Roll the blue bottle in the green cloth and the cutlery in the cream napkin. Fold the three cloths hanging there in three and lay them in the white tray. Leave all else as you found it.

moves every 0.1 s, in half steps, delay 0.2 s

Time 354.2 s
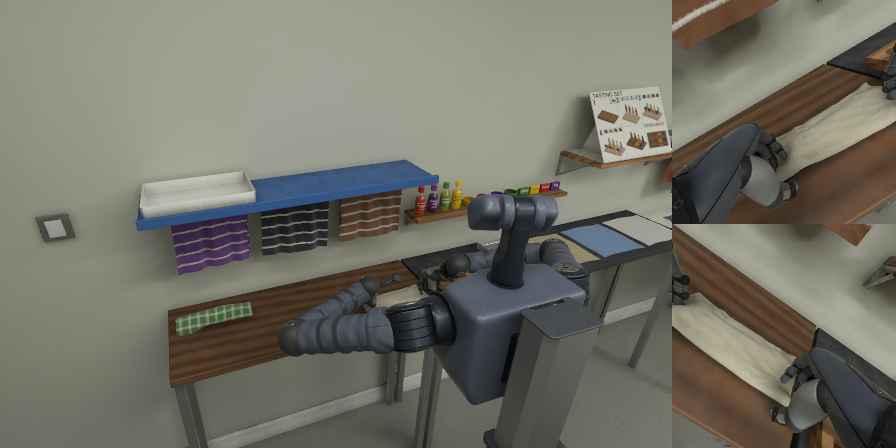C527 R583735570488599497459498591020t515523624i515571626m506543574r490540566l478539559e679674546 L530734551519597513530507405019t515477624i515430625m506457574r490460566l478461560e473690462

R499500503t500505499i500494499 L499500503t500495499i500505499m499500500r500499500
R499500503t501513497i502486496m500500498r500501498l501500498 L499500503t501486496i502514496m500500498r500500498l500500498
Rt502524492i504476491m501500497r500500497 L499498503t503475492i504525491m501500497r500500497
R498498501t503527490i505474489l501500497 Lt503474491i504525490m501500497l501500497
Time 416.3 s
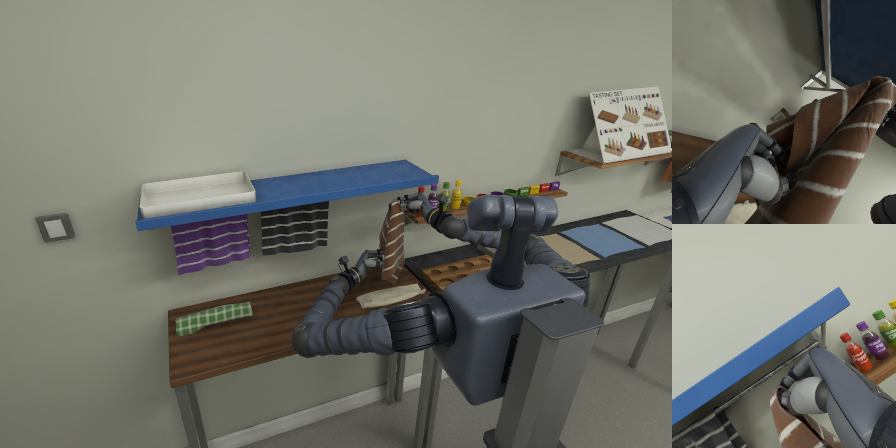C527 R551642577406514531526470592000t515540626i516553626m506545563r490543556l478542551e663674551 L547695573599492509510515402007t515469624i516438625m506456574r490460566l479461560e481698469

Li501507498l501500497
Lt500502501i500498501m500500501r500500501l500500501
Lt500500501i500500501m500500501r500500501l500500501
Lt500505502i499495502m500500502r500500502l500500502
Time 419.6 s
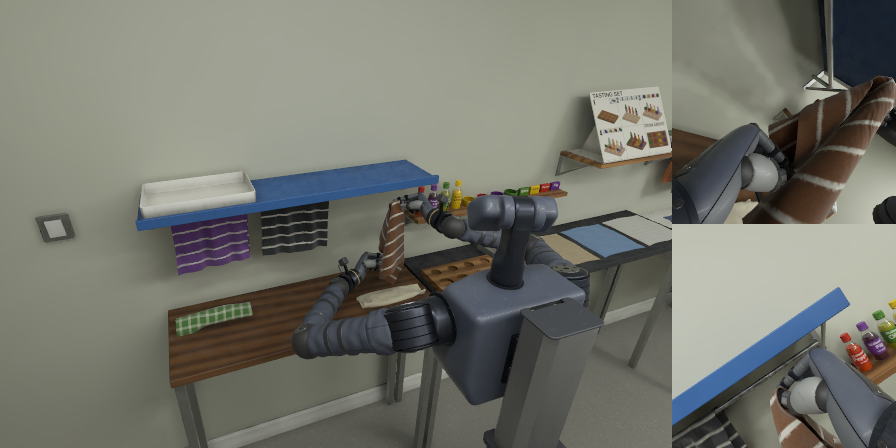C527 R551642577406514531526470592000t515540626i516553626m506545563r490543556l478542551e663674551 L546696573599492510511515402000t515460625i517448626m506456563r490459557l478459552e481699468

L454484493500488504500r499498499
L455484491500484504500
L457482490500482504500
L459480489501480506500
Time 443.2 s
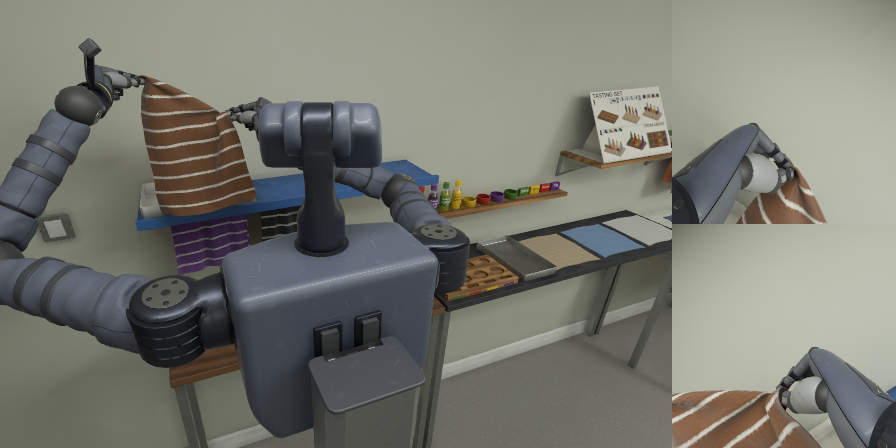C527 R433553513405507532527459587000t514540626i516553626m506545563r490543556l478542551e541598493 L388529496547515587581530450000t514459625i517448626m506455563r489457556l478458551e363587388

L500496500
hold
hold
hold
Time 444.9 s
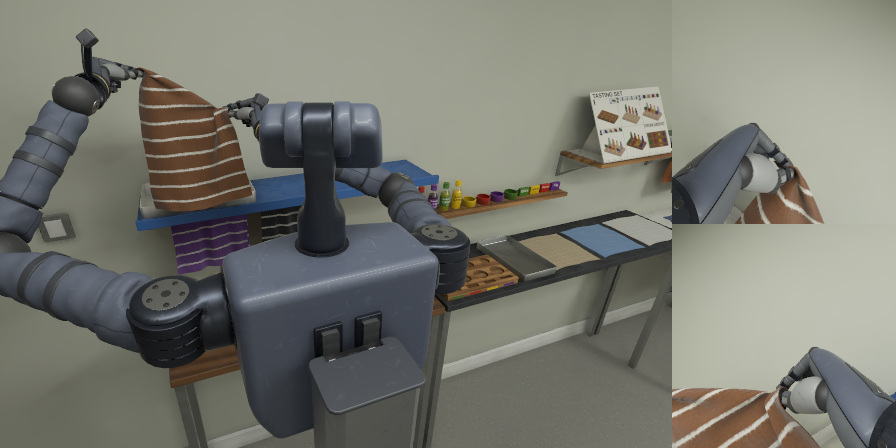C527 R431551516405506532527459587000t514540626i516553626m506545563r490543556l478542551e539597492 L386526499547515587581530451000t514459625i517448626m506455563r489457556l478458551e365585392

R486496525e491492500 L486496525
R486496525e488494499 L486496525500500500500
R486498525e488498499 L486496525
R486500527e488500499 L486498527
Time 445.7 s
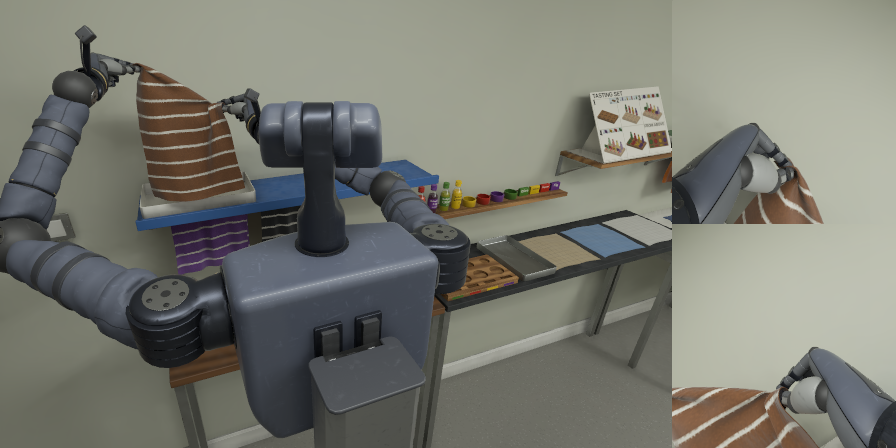C527 R424550528406506533527459587000t514540626i516553626m506545563r490543556l478542551e533596492 L380525511548515587581531450000t514459625i517448626m506455563r489457556l478458551e368583401

R488502526e488500499 L490502525
R491506527e488500499 L490506525
R492512524e493506499 L491512522
R492518524e493506499 L492518520
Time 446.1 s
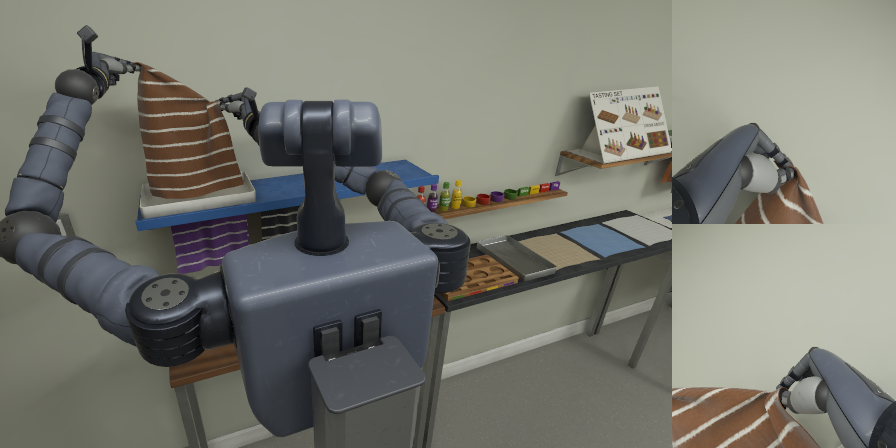C527 R421551534406505533528459587000t514540626i516553626m506545563r490543556l478542551e531595491 L377525517548515587581531450000t514459625i517448626m506455563r489457556l478458551e370582405

R493522521 L494520519
R493522517 L495520516
R494526514 L495524512
R496526511 L496526506
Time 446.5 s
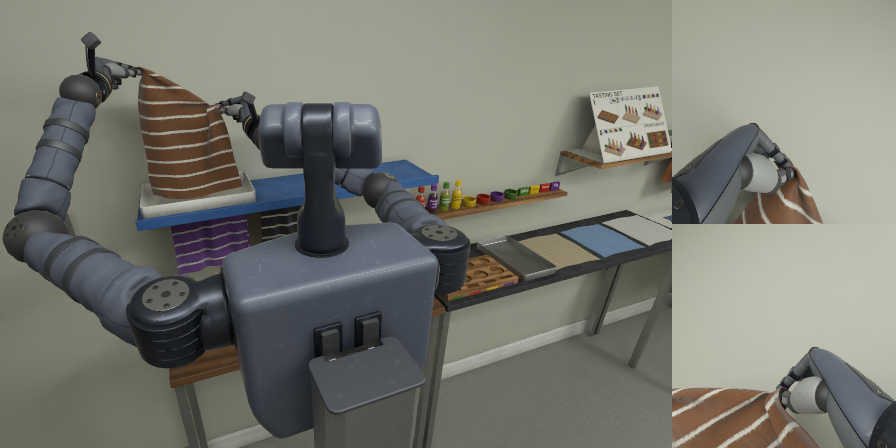C527 R419554539406506533528459587000t514540626i516553626m506545563r490543556l478542551e529597491 L376528522548515587581531450000t514459625i517448626m506455563r489457556l478458551e372584408

R496526511 L496526506
R495526513 L495524509
R494520519 L495522516
R492516524 L493516521
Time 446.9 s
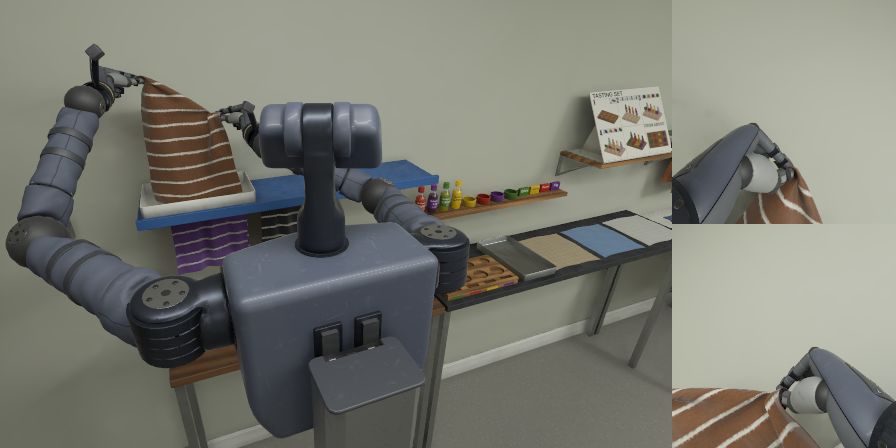C527 R418560542406506533528459587000t514540626i516553626m506545563r490543556l478542551e528601491 L374534524548515587581531450000t514459625i517448626m506455563r489457556l478458551e371587408

R491512527 L492512524e507496510
R489512528 L492510524
R490512525e489494496 L491510522
R492514524e489496496 L492514520
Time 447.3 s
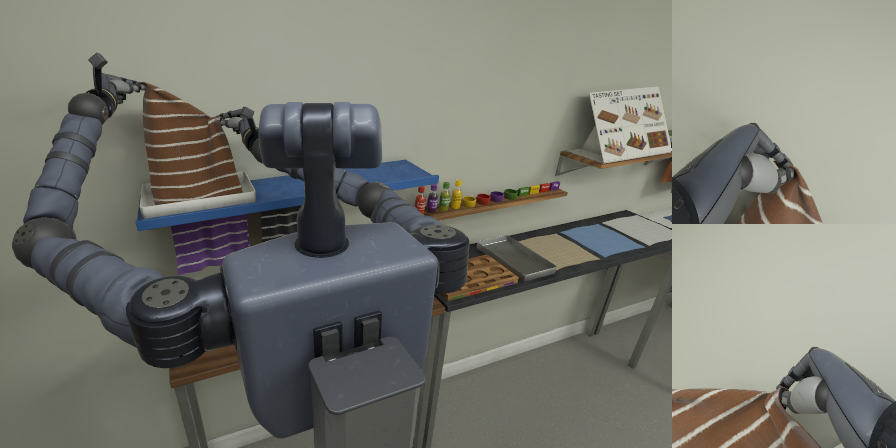C527 R416564547406505533528459587000t514540626i516553626m506545563r490543556l478542551e526602490 L373538528548515587581531450000t514459625i517448626m506455563r489457556l478458551e372588410

R491516522 L492516520
R491520522 L493518521
R493520521 L492520520
R493520521 L493520517
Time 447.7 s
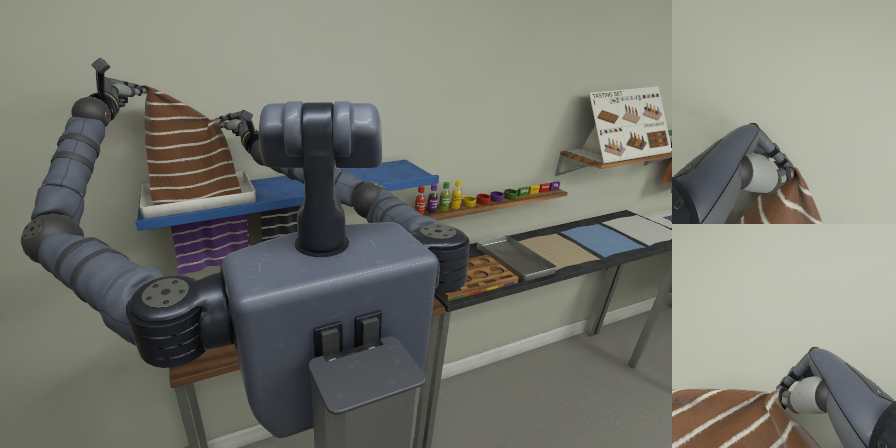C527 R414567553406505532528459587000t514540626i516553626m506545563r490543556l478542551e522602489 L371541533548515587581531450000t514459625i517448626m506455563r489457556l478458551e374588413

R492522520 L495520516
R494522519 L493520517
R493522517 L493520517
R495524518 L495520516
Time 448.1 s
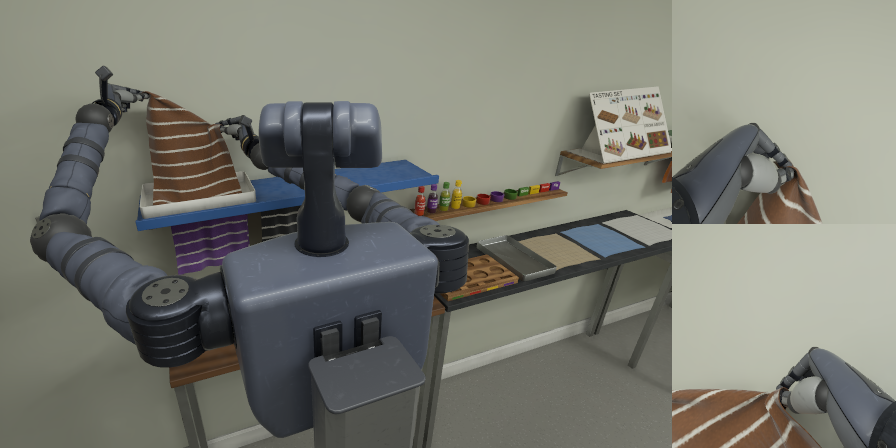C527 R412572558406505533528459587000t514541626i516553626m506545563r490543556l478542551e519604487 L369546537548515587581531450000t514459625i517448626m506455563r489457556l478458551e376589416

R495524518 L495524516
R495524518 L494524514
R493526517 L494524514
R492526515 L494522514
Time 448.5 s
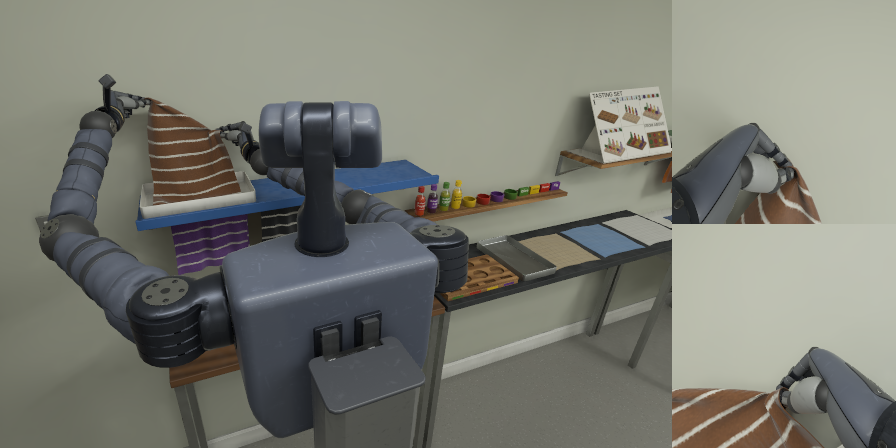C527 R411577562406505533528459587000t514541626i516553626m506545563r490543556l478542551e515606486 L368551541548515587581531450000t514459625i517448626m506455563r489457556l478458551e378591418

R494524514e484502490 L494524514
R495526513500502500500e486496494 L495524513
R497526513e487494495 L495526513
R497524513e486494494 L497524513
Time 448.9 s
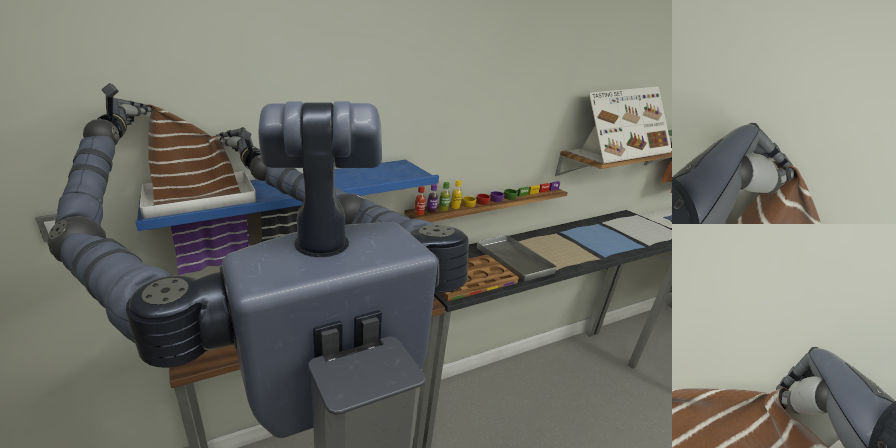C527 R409583565406505532528459587000t514541626i516553626m506545563r490543556l478542551e511608483 L366556544548515587581531450000t514459625i517448626m506455563r489457556l478458551e379593421

R498520510e485502492 L497520508
R498514505 L497512504
R498508501 L498506501
R500500500
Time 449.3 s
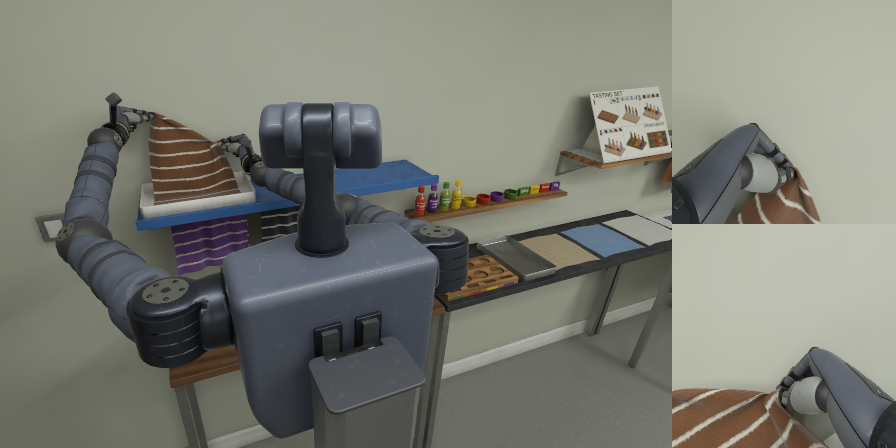C527 R408588568406505533528459587000t514541626i516553626m506545563r490543556l478542551e508607482 L366561547548515587581531450000t514459625i517448626m506455563r489457556l478458551e381595423

hold
hold
hold
hold
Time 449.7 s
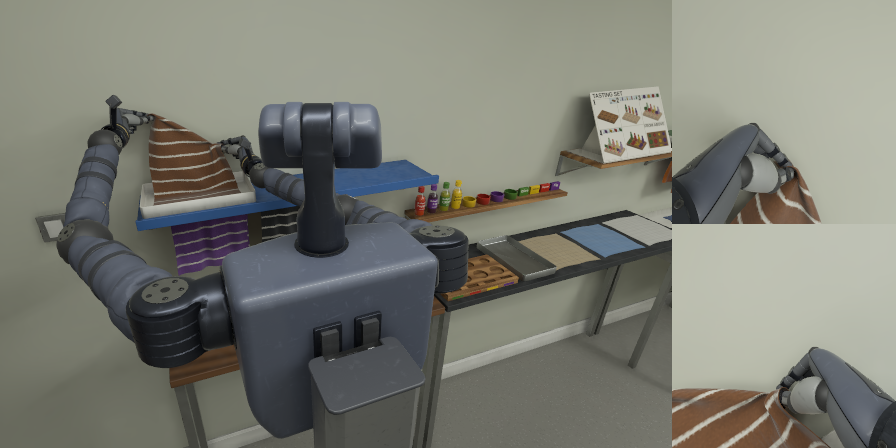C527 R408589568406506533528459587000t514541626i516553626m506545563r490543556l478542551e507607481 L365562547548515587581531450000t514459625i517448626m506455563r489457556l478458551e381595423

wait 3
L502498499
hold
R503504496500498496500 L501504497
R504508494499496494500 L503512492499500503500
R507512492499496489500 L505516488496500504500
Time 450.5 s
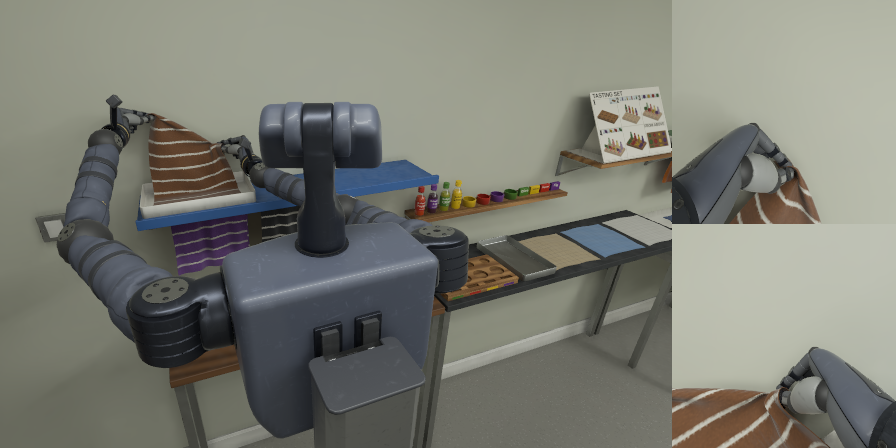C527 R408589568406506533528459587000t514541626i516553626m506545563r490543556l478542551e507607481 L366562547548515587581531450000t514459625i517448626m506455563r489457556l478458551e381595423

R509512487498496487500 L506516486496500504500
R510510484499496489500 L509518482496500504500e480504477
R509510482499498489500 L512516479496500504500
R509510482499498489500 L511512477496502504500
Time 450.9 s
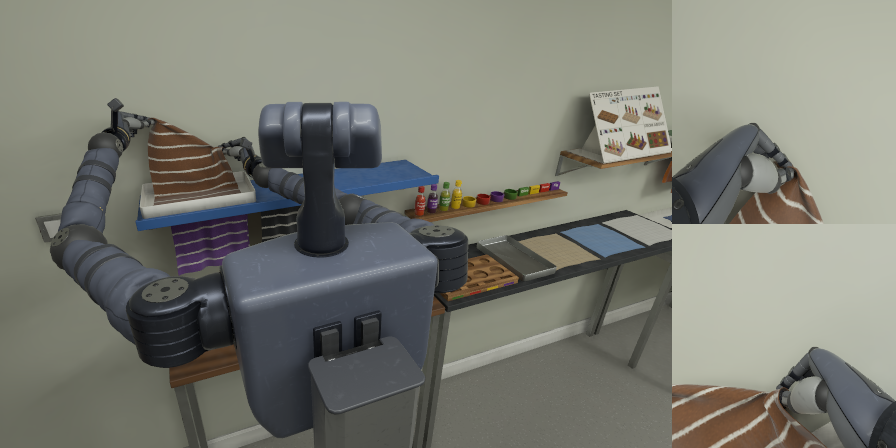C527 R409591567406512531524458588000t514541626i516553626m506545563r490543556l478542551e513608484 L366565546547517586580531450000t514459625i517448626m506455563r489457556l478458551e379597420

R511510481499496489500 L511512477494502505500
R509510482500496491500 L511512477494500505500
R510508484500498491500 L513514480496500504500
R510508484500498491500 L510514479497502504500
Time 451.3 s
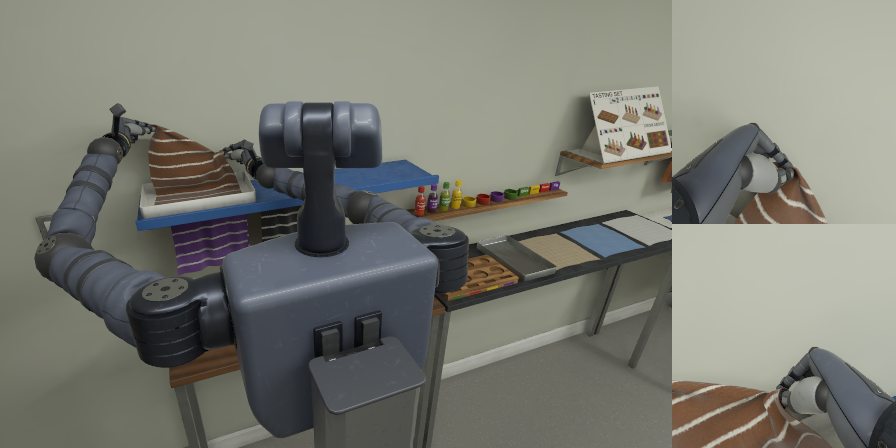C527 R411594562406520529518457588000t514541626i516553626m506545563r490543556l478542551e520607488 L368569541547523585579533448000t514459625i517448626m506455563r489457556l478458551e375598414

R508510485500498491500 L510514479497502504500
R507510483501498493500 L510514479497500504500
R507510483501498493500 L510514479497500504500
R508510485500498491500 L509514478497502504500
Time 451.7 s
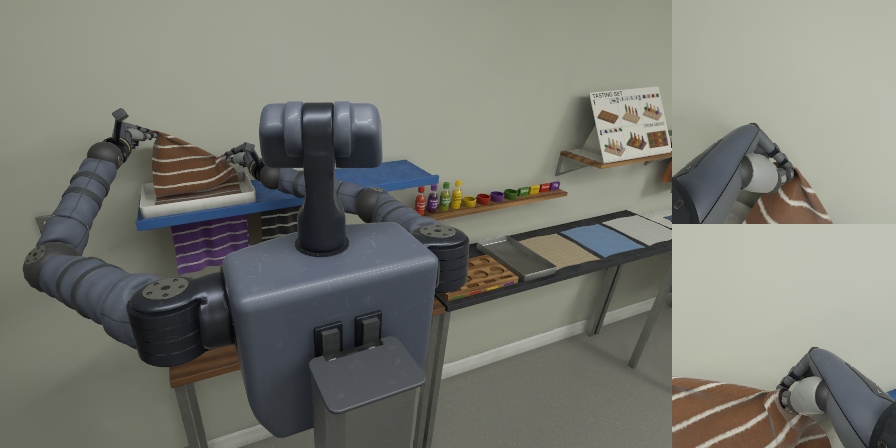C527 R413597559407526527514456589000t514541626i516553626m506545563r490543556l478542551e525605489 L371572536546527585578534447000t514459625i517448626m506455563r489457556l478458551e372601409

R508508485500498491500 L510514479496502504500
R509508487501498493500 L508516480496500504500
R506510486501498493500 L511516481497500504500
R507508488501498493500 L508516480497500504500
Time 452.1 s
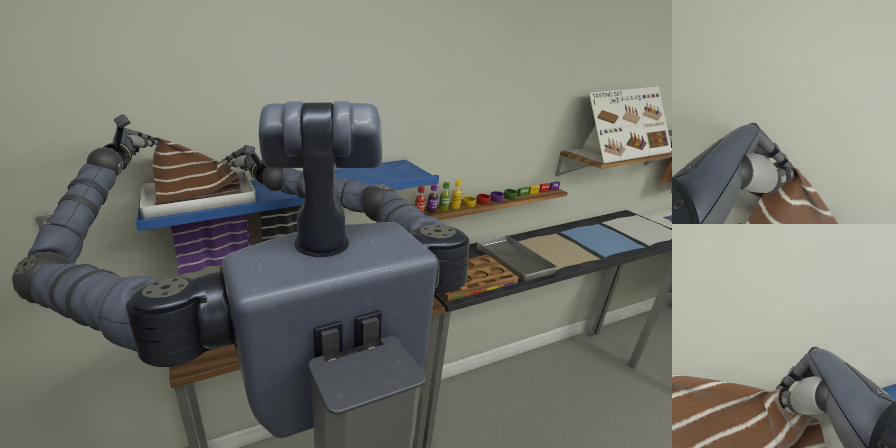C527 R415599556409532526510455589000t514541626i516553626m506545563r490543556l478542551e529604491 L372575532546530584577535446000t514459625i517448626m506455563r489457556l478458551e369603405

R506508486499498494500 L509516482497502504500
R506508486500500496500 L509516482497502504500
R507508488500500496500 L508518480
R507508488500498496500 L508518480497500504500
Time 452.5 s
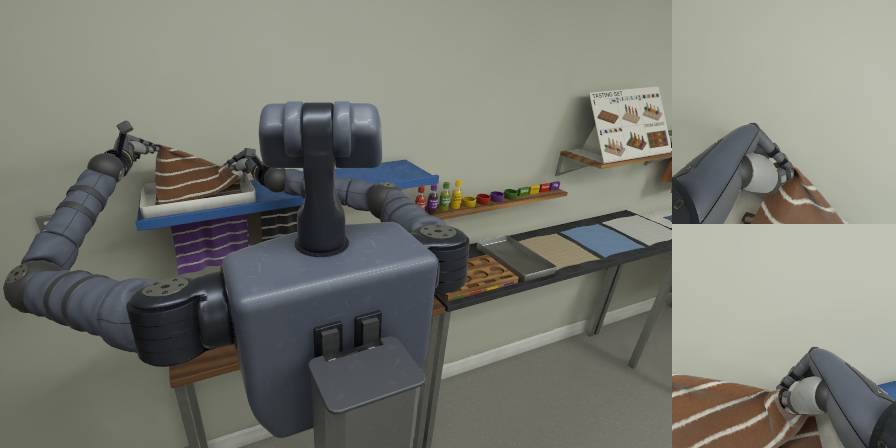C527 R416601552410536525506454589000t514541626i516553626m506545563r490543556l478542551e533603491 L374579528545533583575536445000t514459625i517448626m506455563r489457556l478458551e368605401

R505506488 L509518482e492502479
R505506488501500497500 L509518482497500504500
R505508488500500496500 L509518482
R506506490500500496500 L509518482496502502500
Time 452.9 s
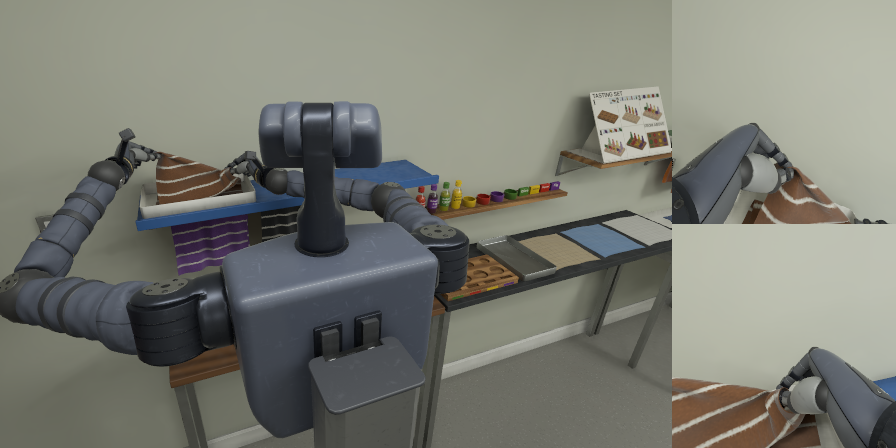C527 R418603550411538525505454589000t514541626i516553626m506545563r490543556l478542551e535604492 L376583524544535582575536444000t514459625i517448626m506455563r489457556l478458551e366607396

R505506488501498497500 L507518483497502504500
R504506489501498497500 L507520483497500504500
R505506491500500496500 L508520485
R504502494 L505514488498500501500
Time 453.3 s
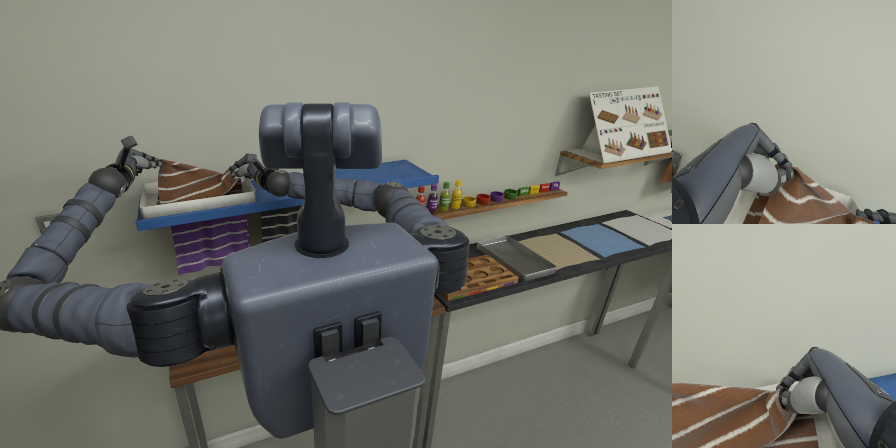C527 R419605547412541525503453588000t514541626i516553626m506545563r490543556l478542551e537604492 L377587520544538582573537443000t514459625i517448626m506455563r489457556l478458551e365608392

R503500496 L503508492
R501502497 L503502496
hold
hold
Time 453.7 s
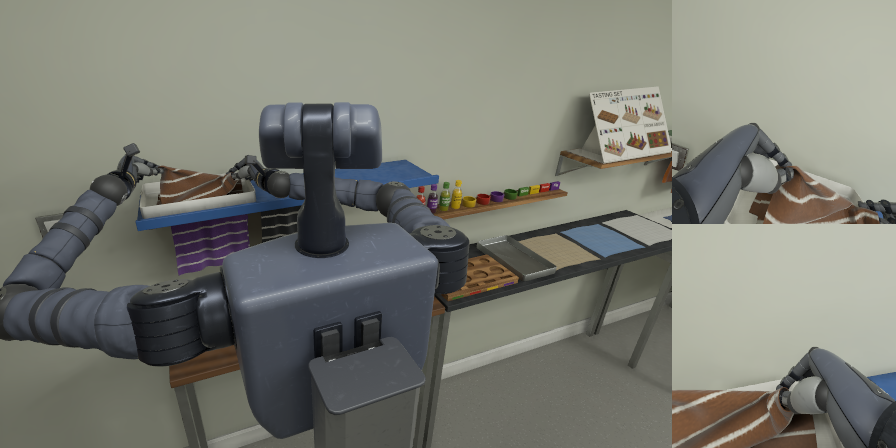C527 R419606546413542525502453588000t514541626i516553626m506545563r490543556l478542551e538603492 L379591517543540581573537443000t514459625i517448626m506455563r489457556l478458551e364610390

hold
hold
hold
R500494500 L500488504
R499488503499500503500 L498476510
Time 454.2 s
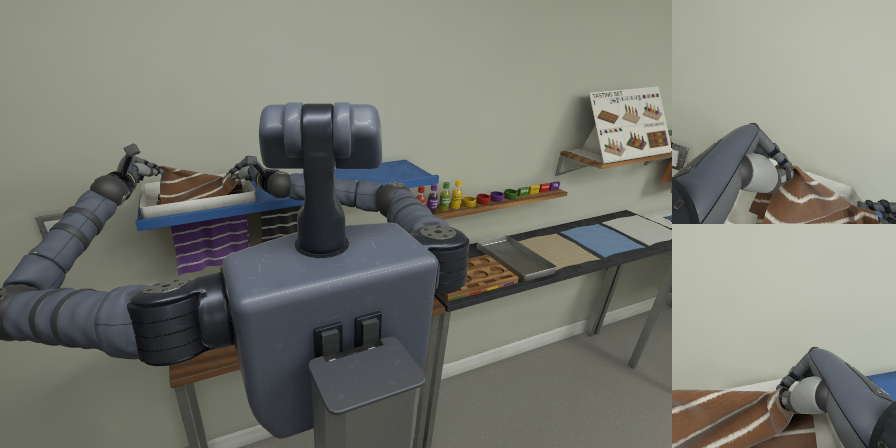C527 R419606546413542525502453588000t514541626i516553626m506545563r490543556l478542551e538603492 L379591517543540581573537443000t514459625i517448626m506455563r489457556l478458551e364610390

R498480505496500506500e494490501 L498466514
R498476505495502509500e496490500 L497458517
R498474505495502509500 L496452515
R499472503497502508500 L498452514
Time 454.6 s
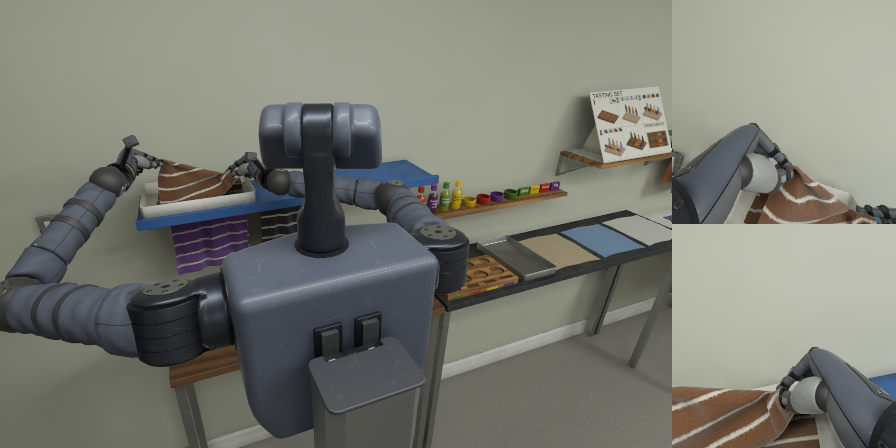C527 R419603547412540524504455589000t514541626i516553626m506545563r490543556l478542551e538602492 L378585519543539581573537443000t514459625i517448626m506455563r489457556l478458551e365608392

R498468501497502508500 L499452512
R497466499497502508500 L501452511
R500466500495504509500 L499450507
R500466500495504509500e499498498 L502450504e504468513
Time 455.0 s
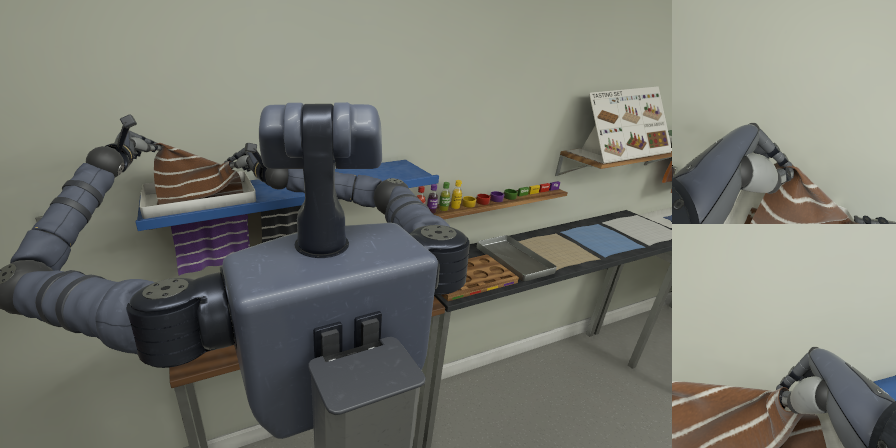C527 R418597547410536525507457590000t514541626i516553626m506545563r490543556l478542551e536601492 L378576522543540581573537443000t514459625i517448626m506455563r489457556l478458551e366603398

R501462497497502508500e500484500 L501450502497498499500
R501460497497502508500e500478500 L502448499496498497500
R503458496498504510500 L504448498496498497500
R504458494496504511500 L501450497495496498500
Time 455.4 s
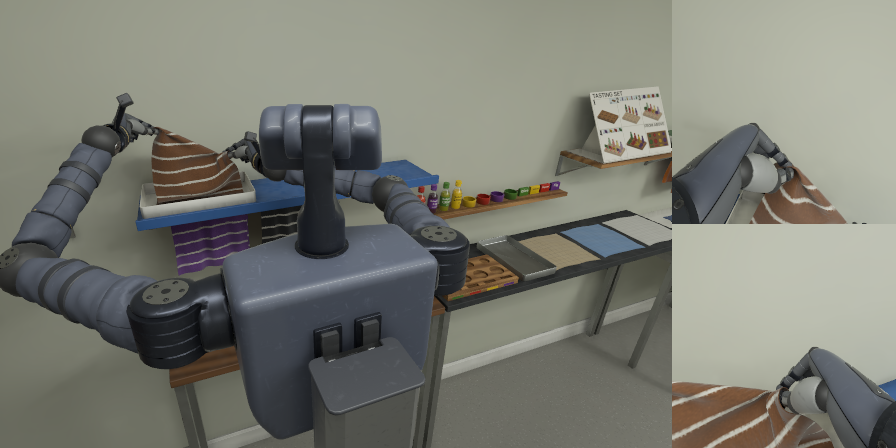C527 R418588547408530526512460591000t514541626i516553626m506545563r490543556l478542551e535599492 L378564524543540581574536443000t514459625i517448626m506455563r489457556l478458551e367596401

R504456494495504509500 L502450499494498496500
R504452494497504508500 L502450499496498496500
R503452492497504508500 L501450497496498497500
R504452489498504510500e499480498 L503448496496498497500
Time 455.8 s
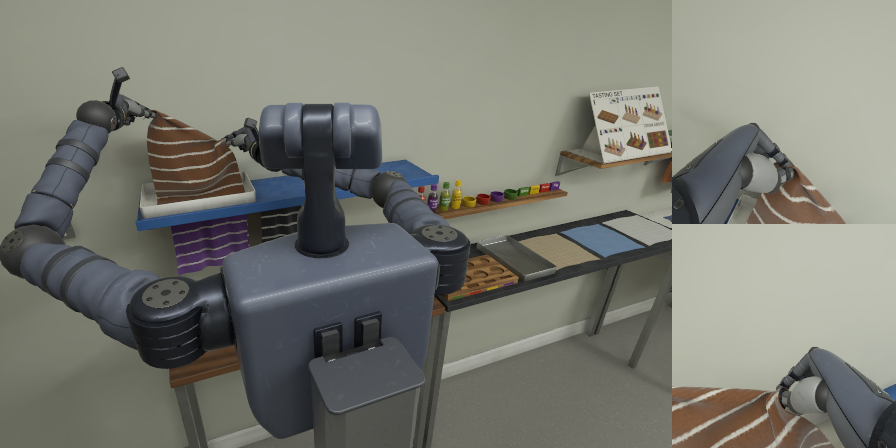C527 R419578546407524528518464592000t514541626i516553626m506545563r490543556l478542551e535596492 L378553523543542580575532443000t514459625i517448626m506455563r489457556l478458551e369589405

R505454487496504511500e497476499 L503448496496498496500
R506454486496504511500 L504450496496496496500
R508458480497502508500 L505450493494496496500
R511462477498502505500 L508454489493496495500
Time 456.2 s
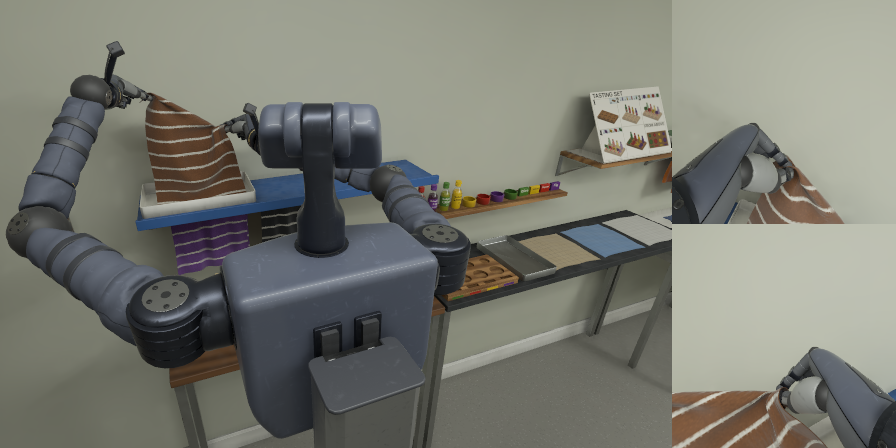C527 R419568544406518530523468592000t514541626i516553626m506545563r490543556l478542551e534592492 L379542523543544579577528443000t514459625i517448626m506455563r489457556l478458551e373582409

R512464470 L513456480493496495500
R511468463 L515462472493496495500
R513474458e513482500 L516468465493496495500
R514480455e518482500 L519474462495496494500
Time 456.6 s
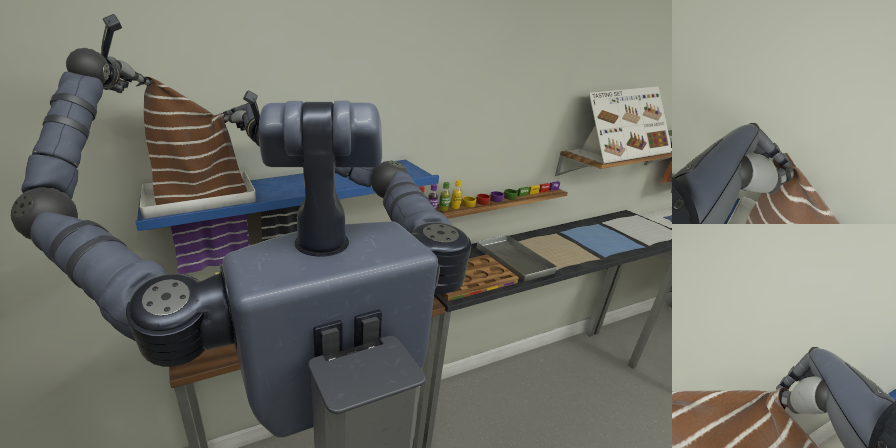C527 R422560538406515531525469592000t515541626i516553626m506545563r490543556l478542551e534589492 L381532520542546578580522444000t514459625i517448626m506455563r489457556l478458551e376574411

R515484454 L519478462496496496500
R513490454 L521482461494496496500
R514498455 L522490463
R514506455 L524494463e489494477
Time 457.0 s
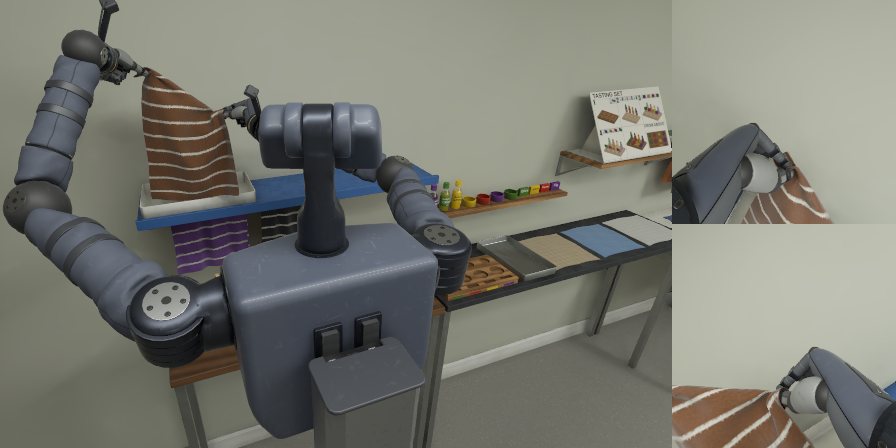C527 R425555528406515531526469592000t515541626i516553626m506545563r490543556l478542551e537586492 L385527511541548577582516446000t514459625i517448626m506455563r489457556l478458551e376570409

R513510454 L524496463
R512514452e507502501 L526496463
R511520454e507504501 L530498465
R507524461e505510502 L533498472
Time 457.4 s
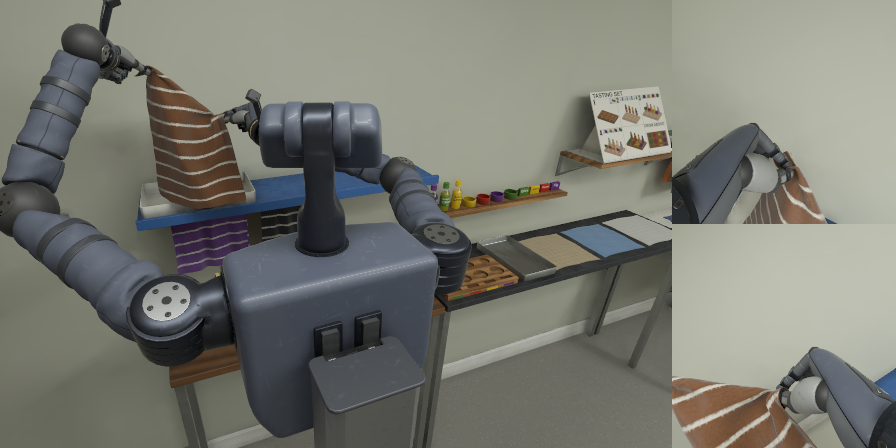C527 R427557518406515531526469592000t515541626i516553626m506545563r490543556l478542551e539587492 L390526503541549577583515446000t514459625i517448626m506455563r489457556l478458551e374569404

R499534471e501516502 L536500487
R493542481 L538500499
R489546487 L540504509
R487546491 L540506514
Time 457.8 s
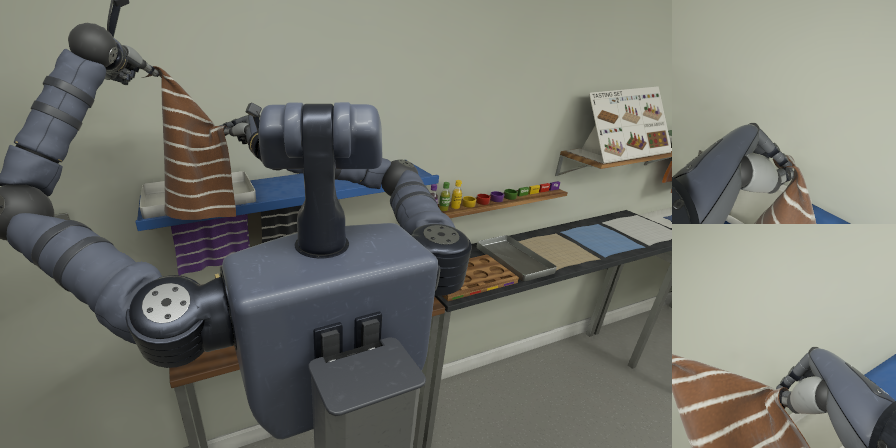C527 R428563510406515531525469592000t515541626i516553626m506545563r490543556l478542551e540589492 L397526498541548577583515446000t514459625i517448626m506455563r489457556l478458551e373569402

R489536492 L532506511
R493522495 L521502505
R498510496e500500500
hold
